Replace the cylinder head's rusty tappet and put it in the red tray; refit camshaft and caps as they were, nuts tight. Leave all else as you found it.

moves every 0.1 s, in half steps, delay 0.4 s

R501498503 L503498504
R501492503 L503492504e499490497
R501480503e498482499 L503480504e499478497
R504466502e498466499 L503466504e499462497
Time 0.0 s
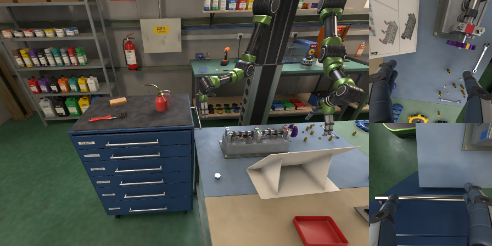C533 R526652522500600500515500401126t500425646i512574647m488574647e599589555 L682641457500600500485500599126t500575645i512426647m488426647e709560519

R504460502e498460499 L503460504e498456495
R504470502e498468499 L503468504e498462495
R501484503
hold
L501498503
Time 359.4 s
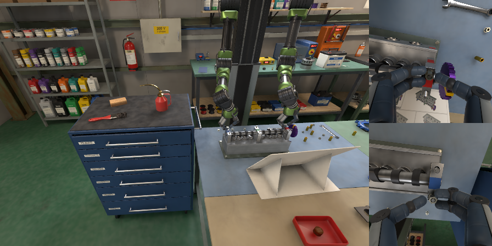C533 R563659478500600499407499464011t500486629i512514631m488514631e564583557 L656659482499600499597501525012t500515629i512486630m488486631e669582559

R503498504502540501500t500499500i500495500 L503498504502540501500i500499500m500505500
R504498502502584501500i500494500 L504498500501584503500t500497499i500503499m500502499
R504498502502622501500t500504499i500498499m500498499 L504498500499622502500t500496498i500505498m500502498
R502498501500638500500t500507496i500497497m500494497 L504498500498640499500t500495497
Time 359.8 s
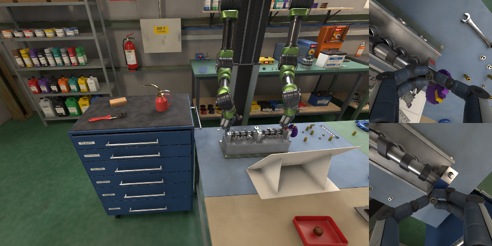C533 R563659478501600499425500434004t500491630i512510631m488513631e564581550 L656659483500600500582500557007t500514629i512488631m488491631e668579552

R502498501500644500500t500510494i500496496m500491496 L503498499498646499500t500496498i500505498m500501499
R501498498498644499500 L502498496498646499500i500506498
R499498497498646499500t500509495m500491496 L500498496497646501500t500496498m500502499
R498498499498644499500 L499500497497646501500i500507497
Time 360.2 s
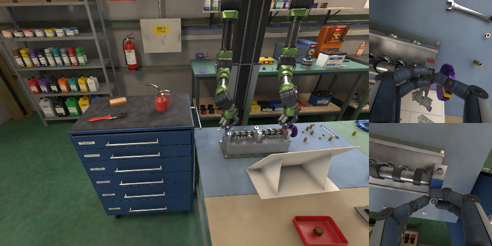C533 R564659478500600500403500477002t500490629i512506630m488515631e564583555 L656659482498600501599501512004t500512629i512488631m488494630e669581557

R498498499498636499500i500498499 L499500497496638503500
R500498500497626501500 L499500497495628502500t500496498i500508497m500502499
R500498500496608500500t500506496i500499500m500494497 L500498496495608502500t500497498i500505498
R502498501496568500500t500502499m500498499 L502498496495568502500t500499500i500502500m500501500
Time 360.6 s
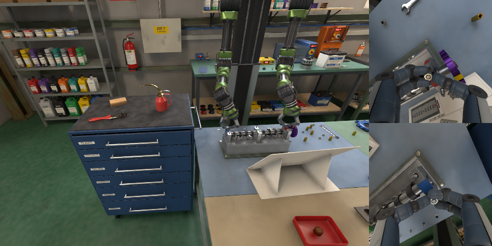C533 R563659477499600501413499549000t500492629i512504629m488514631e566585568 L656659482499600502580502440003t500511628i512488631m488494629e673585570

R504498502496520500500t500499500i500501500m500501500 L502498496496520503500t500501500i500499500m500499500
R506498506497466501500t500497500i500502500m500502500 L503498499499464502500t500503500i500498500m500497500
R505496507499424502500t500496500i500504500m500504500 L504498502499422502500t500504500i500497500m500496500
R505496507499394502500t500495500i500507500m500505500 L503496504500392500500t500505500i500496500m500496500
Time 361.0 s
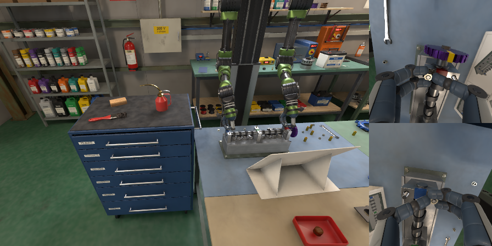C533 R562659476500600501477499597000t500492629i512504629m488514631e568586576 L655659481500600502509502400002t500511628i512488631m488495629e677586579

R505494507500374500500t500493500i500511501m500503500 L504496505500372500500t500502500i500496500m500497500
R505494507500364500500t500495500i500512501m500499500 L504496505501362498500t500501500i500498500m500497500
R505496507500358500500i500510502 L504496505499356497500i500500499
R503496506498356499500i500504501 L504498505501354498500i500501500m500499499
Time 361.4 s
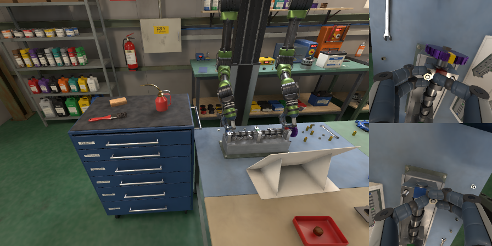C533 R562659477500600500457500590006t500488629i512506629m488517631e568586577 L655659481499600501530501405008t500514628i512486631m488492630e677586579

R502498505501356498500i500499501 L502498505501354498500
R500498504503356499500t500505500i500495500m500495500 L502500505503354499500t500497501i500505500m500499501
R498502504502356501500m500495500 L499502506503354499500i500505500
R498502504502384501500t500505500i500495500m500495500 L500502504503380499500t500496501i500505500
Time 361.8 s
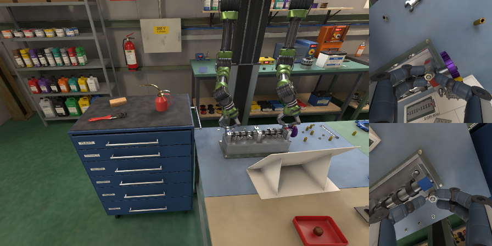C533 R563659478499600500405499531018t500483629i512518630m488517631e566585568 L656659482499600500590501456013t500515628i512483631m488488630e673585570

Rt500505500i500495500 Lt500496501i500505500
R501498503502478501500t500505500i500495500m500500499 L500500504504476502500t500499499i500501499m500501499
R501498503502500501500t500505500i500501500m500501500 L500500504502502501500t500495496i500503498m500504498
R504498502502532501500t500501499i500498499m500498499 L501500503502532501500t500492493i500506496m500506497
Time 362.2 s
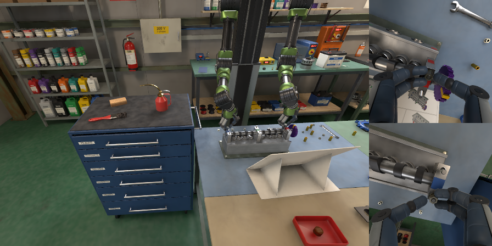C533 R563659478500600499414499449010t500487629i512515630m488513631e564583554 L656659483500600499591501541009t500513629i512487631m488487630e668581556

R503498499501576503500t500504496i500495497m500494497 L504498500499576502500t500493495i500505497
R504498497499616502500t500505495i500493496m500492496 L504496497499616502500t500495497i500504498
R503498499500636500500i500494497 L504496497499638502500m500504499
R503496499498642499500t500505497m500492497 L502496496498644499500t500494497i500506498m500504498
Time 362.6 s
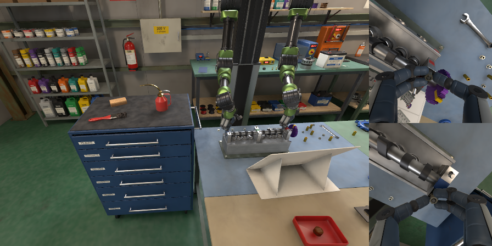C533 R563659479501600500424500435006t500491630i512514631m488513631e564581550 L656659483500600500583500556006t500512629i512489630m488488630e668579552

R504496497498642499500t500506496i500495498m500492496 L500496496498644499500i500506497m500505498
R502496496498644499500m500491496 L500498496498644499500t500493496i500508496m500505497
R501498498498644499500t500507496 L498498495497646501500
R500498500498638499500i500495497 L499500497497640501500t500493496i500509496
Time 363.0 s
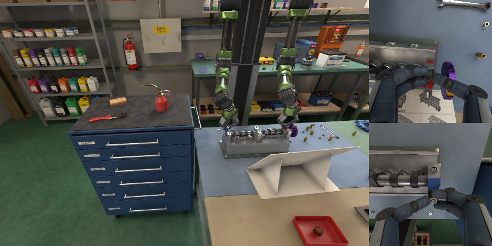C533 R563660478499600500400499494003t500491628i512511630m488512630e564583558 L656659482499600501600501494005t500511628i512488630m488490630e669582560

R499500502497628501500m500491495 L497500501496630503500t500493496i500510495m500502500
R499500502497614501500 L496500503495614502500
R501500503496578500500 L499500502495578502500
R504498502496540500500 L501500503496540500500
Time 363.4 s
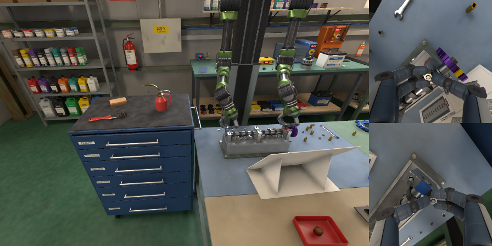C533 R563659477500600501430499571002t500491628i512510630m488512631e567586570 L655659482499600502560502420003t500510628i512487631m488493628e674585573

Lt500494497i500508497
Lt500495497i500507497
L502500501
Rt500506497i500497499m500493497 Lt500494497i500508497
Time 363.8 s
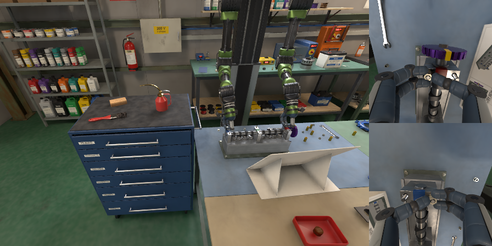C533 R562660477500600501480499598002t500491628i512510630m488511630e569586578 L655659481499600501505501400002t500510628i512488631m488494628e678586580

R504498500499496502500t500502499i500499500m500498499 L503500499500496500500t500497498i500505498m500498500
R505496498499488502500t500499500i500501500m500501500 L504498497500486500500t500503500i500500499m500494501
R506496501502456501500t500498500i500502500m500502500 L504498500500456500500t500507501i500497500m500491502
R507496504502424501500t500496500i500503500m500503500 L504498502500424500500t500507501m500491502
R506496506500394500500t500495500i500504500m500505500 L504496505502394501500i500497499m500492502
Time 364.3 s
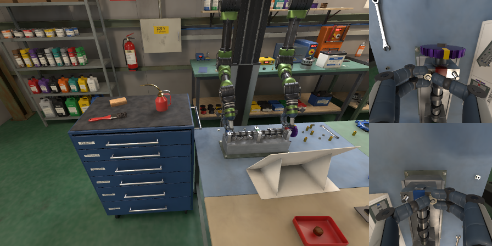C533 R562660477500600500486500599002t500491628i512510630m488511631e569586578 L655659481500600500500500400002t500510628i512487631m488494628e678586581

R505494507499376502500i500504499m500504499 L503496506500374500500t500502501m500494502
R505494507498364499500t500498500i500503499 L504496505501362498500i500499500m500499501
R503496506498358499500i500502499m500500499 L503496506499356497500m500501500
R502498505501356498500m500499500 L503498504501354498500
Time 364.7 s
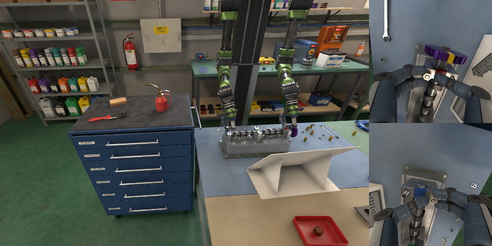C533 R563659476500600501459499591008t500488629i512513630m488514631e568586577 L655659481499600501528501404014t500516629i512485631m488486630e677586579

R500498504500356500500 L502498505501354498500
R497498505502356501500t500504501i500497501m500496501 L502500505503354499500t500495500i500505500m500505500
R499502506502356501500m500495500 L501502507505354498500m500505500
R499502506504378500500t500504501i500496501m500495500 L501502507504376500500t500495500i500505500m500505500
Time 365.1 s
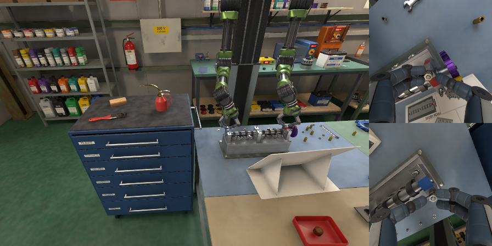C533 R564659478499600499406500534014t500485629i512517630m488517630e566586568 L656659482499600500589501454017t500517630i512484631m488483631e673585570

R500502504504426500500t500505500i500495500m500495500 L502502505504424500500t500495500i500505500m500505500
R499500502502472501500t500505500i500495500m500499500 L500500504503472499500t500500499i500505500m500505500
R501498503501500503500t500501499i500498500m500501500 L500500504502500501500i500500499m500505500
R502498501501528503500t500504497i500498499m500497499 L501500503502528501500t500500499m500506500
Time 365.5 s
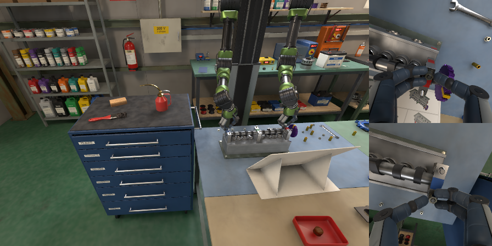C533 R563659478500600498413499451008t500488630i512514630m488513631e564583555 L656659482499600499592501539009t500513630i512487631m488487631e668581557

R504498500501570503500t500507495i500495497m500494497 L504498502501572503500t500495498i500502498m500502498
R504498500500610500500t500507495 L504498500499612502500t500492496i500506497m500503497
R503496499498634499500t500506496 L504498500499638502500t500489494i500509496m500504496
R504496497498642499500t500507496i500495497m500493497 L503496499498644499500i500510496
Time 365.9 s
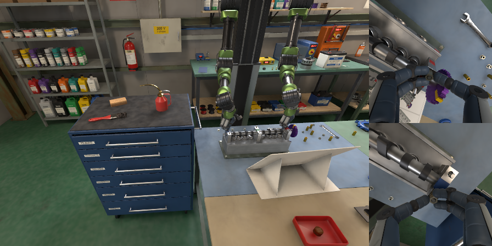C533 R563659479500600499424500435005t500490630i512512631m488512631e564581550 L656659483500600500583500556006t500514630i512489631m488492631e668579551

R502496496498644499500t500507495i500494496m500492496 L501496498498646499500
R500496496498644499500t500508495i500493496 L499498497498646499500i500511495m500501500
R499498497498644499500 L499498497497648501500i500512494
R499498497498638499500 L499498497496642503500
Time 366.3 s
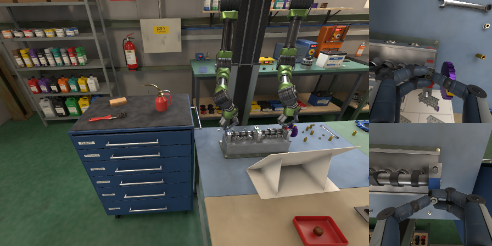C533 R563660478500600500400499492002t500492629i512511631m488512631e564583557 L656660482498600501600502496002t500510628i512488631m488495629e669582559

R499498497497628501500 L501498498495632502500
R499496497497614501500m500492496 L501498498495618502500t500494496i500510495
R501496498496580500500t500505496i500495497m500494497 L502498496495582502500t500497498i500504498
R503496499496536500500t500498499i500500499m500500499 L504498497495538502500t500501500i500499500m500499500
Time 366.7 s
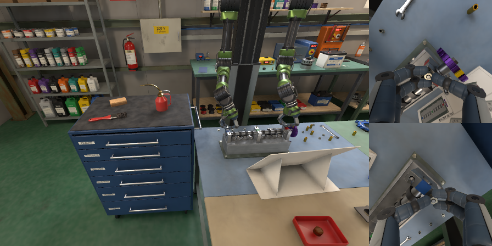C533 R563660477500600501428499570002t500492628i512511631m488511631e567586570 L655660482499600503562502422000t500509628i512488631m488496628e674585572

R504496502497480501500t500492501i500504500m500504500 L505498498497480501500t500502500i500498500m500498500
R504496505499434502500t500491501i500505500m500505500 L506496501500434500500t500504500i500498500m500497500
R503494506501400503500t500492501i500505500m500506500 L505496503500400500500t500505500i500497500m500496500
R503494506499378502500i500504500 L504496505500376500500t500505501i500496500m500490501
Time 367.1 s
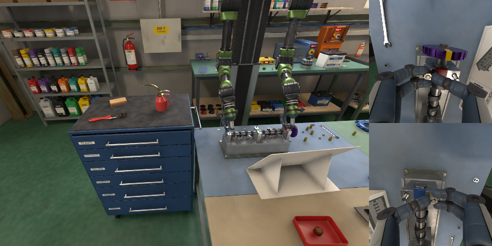C533 R562660476501600500482500598002t500492629i512511631m488511631e569586577 L655659481500600502504502400001t500509628i512487631m488496628e677586579

R503494506500366500500i500502500m500501500 L504496505498364499500i500498499m500489501
R502496505498358499500t500500501i500500499 L504496505499356497500t500502501i500501500m500489502
R502498505501356498500t500501500i500499500 L502496505499354497500i500502499
R499498506501356498500 L500498504501354498500t500501500m500499501
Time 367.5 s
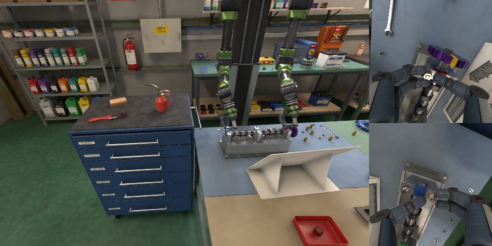C533 R563659477500600501447499585015t500483629i512516631m488516631e568586576 L655659481499600501541502409009t500514628i512484631m488492629e677586578

R499498506503356499500t500505500i500496501m500495500 L499500506503354499500t500495500i500505499m500504500
R499500506502356501500t500505500i500495500 L500502504503354499500t500495500i500505500m500505500
R501502507502370501500t500505500i500495500m500495500 L500502504503370499500m500505500
R502502505502416501500t500505500i500495500m500495500 L500502504503416499500t500495500i500505500m500505500
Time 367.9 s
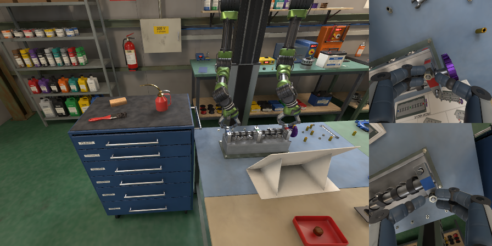C533 R563659478499600499401499517017t500483630i512516630m488516631e566585565 L656659482499600500596501471017t500516629i512484631m488481631e672584567

R501500503503464499500t500505500i500499500m500495500 L501500503504464502500t500501500i500499500m500505500
R504500502504496502500t500505500i500500499m500495500 L501500503503496504500i500499500m500505500
R504500502502518501500t500500499m500494500 L502498501501520503500t500500499m500505500
R504500500501562503500t500503498i500495498m500497498 L503498499499562502500t500497498i500502499m500501499
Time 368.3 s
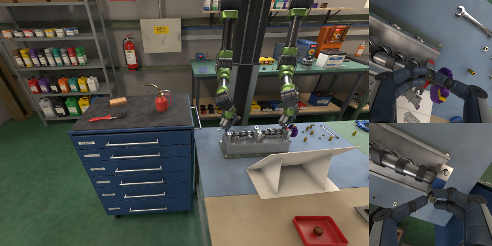C533 R563659478500600498420499440008t500488630i512513631m488512630e564582552 L656660483500600499586500551008t500512630i512488631m488486631e668580554

R505498498499604502500t500504497i500494497 L504498500499604502500t500494497i500505498m500502498
R505498498500632500500i500494497 L504498500500634500500
R504498497500642500500m500496498 L504496497498644499500t500494497m500502498
R503498495500644500500t500504498 L502496496498646499500i500505498m500502499
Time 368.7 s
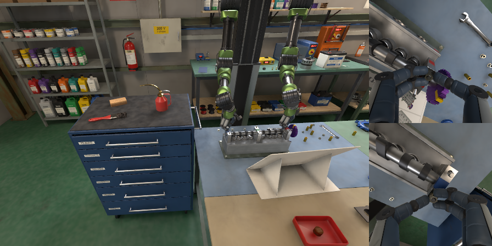C533 R563659479501600500421500438005t500490630i512514632m488510632e564581550 L656659483499600500585500552007t500513630i512487631m488490631e668579552

R503498495500646500500t500505497i500494497 L500498496497644501500t500494497i500506497m500503498
R501498494498646499500m500496498 L498498495497644501500t500494496i500507496m500504498
R500498496498642499500 L497498496496642503500t500493495i500508495m500505497
R498500499497632501500t500506496i500493496m500495497 L498500499496634503500
